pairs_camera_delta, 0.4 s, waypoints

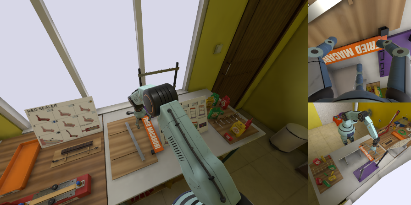R -92 146 906, 12 67 73, 42 -70 57, 98, tips 0 -68 147, 46 26 147, -43 25 147. Base. Camera 1578, 0 -75 -66

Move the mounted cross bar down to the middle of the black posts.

position x=-40 y=+25 z=-45 rotation rx=+3.6 ry=+12.7 rz=+7.4 grip=-9 index index_x=-7 index_y=-5 index_z=+0 middle middle_x=+8 middle_y=-5 middle_z=-4 | base forward=+0 left=+0 turn_left=+0.0
